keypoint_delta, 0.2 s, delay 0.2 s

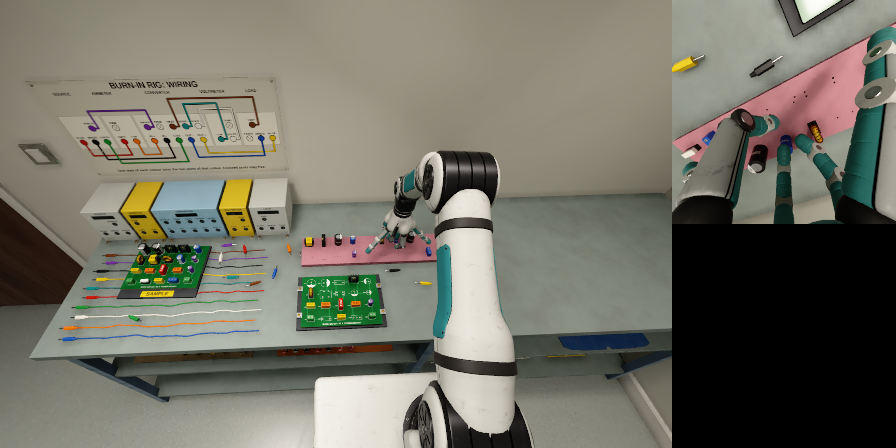R 216 842 658, -1 100 -1, -19 0 98, 29, tips 0 -23 147, 113 -36 129, 13 18 147, -14 18 147, -112 -36 130. Base. Camera 921, 0 75 66, 100 0 0

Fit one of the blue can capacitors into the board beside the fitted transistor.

R518506546502501501499500501t500500500i501500500m500500500r500500500l498499498 B500500500
